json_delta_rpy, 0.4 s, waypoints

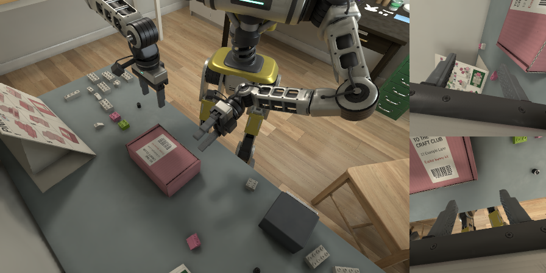R 359 -216 202, 0 -1 -100, -41 -91 0, 70. L 450 -21 173, 88 -40 -27, -25 11 -96, 70. Base. Camera 825 97 699, -59 -17 -79, -33 94 5

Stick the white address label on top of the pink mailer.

{"done": true}
